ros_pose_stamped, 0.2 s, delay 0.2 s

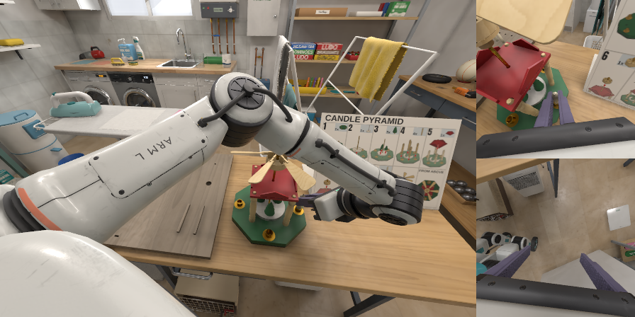R 222 -458 133, 0 0 -100, 1 -100 0, 128. L 529 53 78, 37 54 -76, 83 -56 1, 12. Base. Head 31 39. Camera 143 45 511, 66 40 -63, 52 -85 0
right_pose: {position: {x: 0.2219, y: -0.4583, z: 0.1326}, orientation: {x: -1.000, y: -0.005, z: 0.000, w: 0.002}}
right_gripper: {position: 0.1280}
left_pose: {position: {x: 0.5286, y: 0.0526, z: 0.0777}, orientation: {x: -0.828, y: -0.442, z: -0.306, w: 0.160}}
left_gripper: {position: 0.0125}
base: {forward: 0.0000, left: 0.0000, turn_left: 0.000}
head: {pan: 0.547, tilt: 0.680}

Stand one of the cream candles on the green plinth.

left_pose: {position: {x: 0.5284, y: 0.0524, z: 0.0777}, orientation: {x: -0.827, y: -0.443, z: -0.306, w: 0.161}}
left_gripper: {position: 0.0285}
head: {pan: 0.545, tilt: 0.680}
